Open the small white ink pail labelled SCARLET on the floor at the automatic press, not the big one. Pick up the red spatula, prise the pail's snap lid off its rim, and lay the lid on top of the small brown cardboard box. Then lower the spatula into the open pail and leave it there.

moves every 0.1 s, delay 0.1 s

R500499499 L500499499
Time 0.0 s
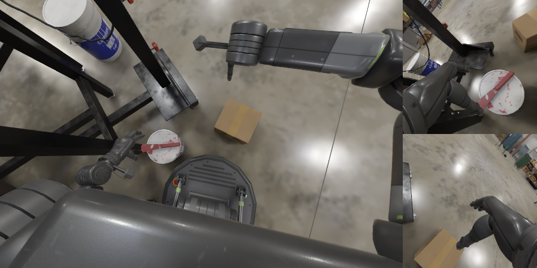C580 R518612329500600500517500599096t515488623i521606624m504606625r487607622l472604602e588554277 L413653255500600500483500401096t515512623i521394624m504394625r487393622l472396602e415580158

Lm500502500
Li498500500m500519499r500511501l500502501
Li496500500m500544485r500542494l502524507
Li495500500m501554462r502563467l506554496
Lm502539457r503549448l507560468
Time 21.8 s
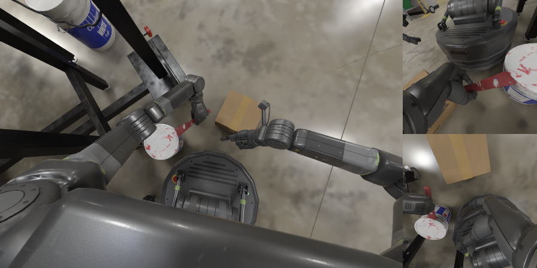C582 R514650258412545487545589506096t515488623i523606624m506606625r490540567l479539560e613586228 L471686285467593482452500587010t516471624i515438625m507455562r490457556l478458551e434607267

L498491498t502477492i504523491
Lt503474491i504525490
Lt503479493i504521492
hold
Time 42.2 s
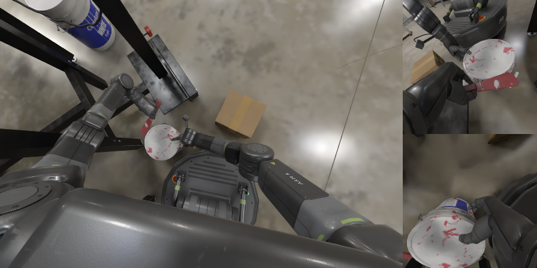C583 R445701260418556489555583508071t515504625i523590626m506590625r490540566l479539559e531610238 L410683293487598483421500562010t515471624i515438626m507455562r490457556l478458551e394597254

R498501499
R500502499
R500501500
R500501500
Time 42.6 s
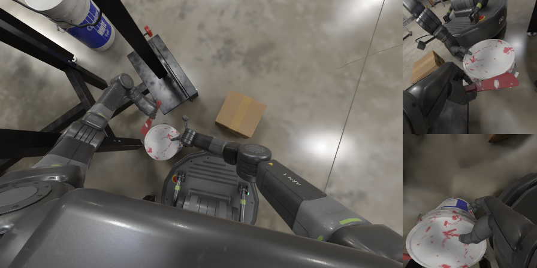C583 R444702259418556488555583508071t515504625i523590626m506590625r490540566l479539559e528609237 L410683293487598483421500562010t515471624i515438626m507455562r490457556l478458551e394597254

R500502500
R501502500
R501502500
R502501500 Lt504486496i502514495
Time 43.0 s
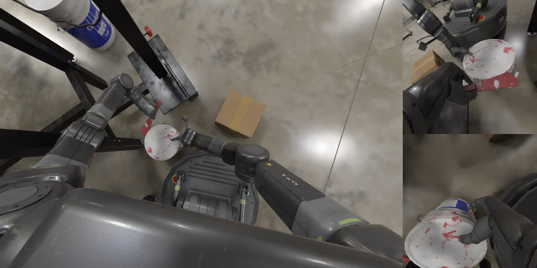C583 R444703260418556489555583508073t515502625i523590626m506590625r490540566l479539559e527609237 L410683293487598483421500562010t515471624i515438626m507455562r490457556l478458551e394597254

R503501500t500502500
R500499500
Rt500504500
Rt500505500
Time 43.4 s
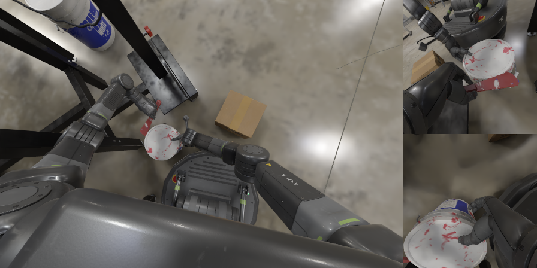C583 R444704260418556488555583508075t515501624i523590626m506590625r490540566l479539559e527609237 L410683293487598483421500562010t516472624i515438625m507455562r490457556l478458551e394597254

Rt500505500
hold
Rt500505500
R503499500 Lt504481494i503518494m500500501
R508500501t501505501 Lt504478493i504520492
R513500503t501505501 Lt504475492i504523491
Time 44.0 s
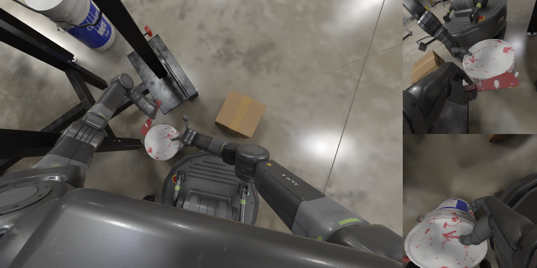C583 R445704260418556488555583508073t515502624i523590626m506590625r490540566l479539559e528609237 L410683293487598483421500562010t516471624i516438626m507455563r490457556l478458551e394597254

R516500504 Lt504473490i504526489
R515499504t500507500 Lt503480494i502519493m500500499
R514500503 Lt504479493i503520492
R510499502t500507500 Lt503486496i501513496
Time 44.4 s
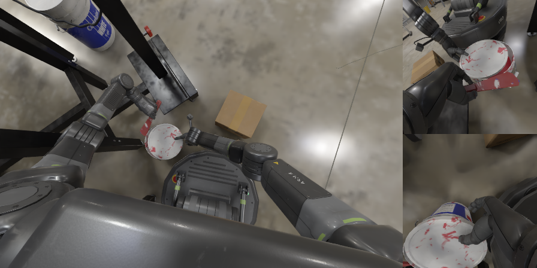C583 R450704261418556489555583508073t515502624i523590626m506590625r490540566l479539559e533610238 L410683293487598483421500562010t516471624i515438625m507455562r490457556l478458551e394597254

R506497501 Lt504483495i503516495
R503496500 Lt504480493i503519493m500500501
Lt504477492i504522491
Lt504474491i504525490
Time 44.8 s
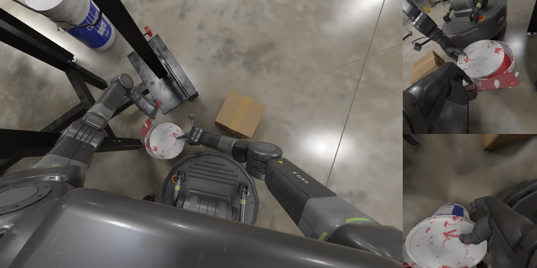C583 R452703262418556489555583508070t515505624i523590626m506590625r490540566l479539559e537611239 L410683293487598483421500562009t516471624i515438625m507455563r490457556l478458551e394597254

Lt504472489i505527488
Lt503474490
R500496499499500502500t500502501i500497500m500494500 Lt504483495i497519493m500499498r500499499l500499499
R500490498499500504500t500501500i500491500m500489500 Lt505487496i500514495m500499499
